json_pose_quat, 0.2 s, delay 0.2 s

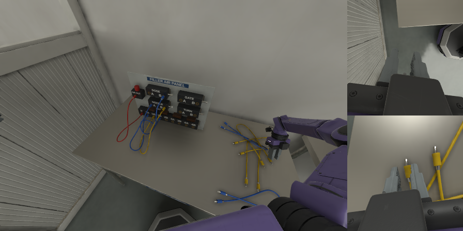R 309 -638 43, -46 5 -89, 11 99 0, 21. L 534 566 383, 19 -19 -96, -71 -71 0, 25. Base. Head -11 46. Camera 129 -16 691, 68 -13 -72, -19 -98 0
{"right": {"position": [0.309, -0.638, 0.043], "rotation": [0.236, -0.052, -0.970, -0.012], "gripper": 0.021}, "left": {"position": [0.534, 0.566, 0.383], "rotation": [0.053, 0.915, -0.380, 0.128], "gripper": 0.025}, "base": [0.000, 0.000, 0.000], "head": [-0.194, 0.801]}

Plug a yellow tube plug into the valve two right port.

{"right": {"position": [0.309, -0.642, 0.024], "rotation": [0.211, -0.031, -0.977, -0.008]}, "head": [-0.193, 0.801]}
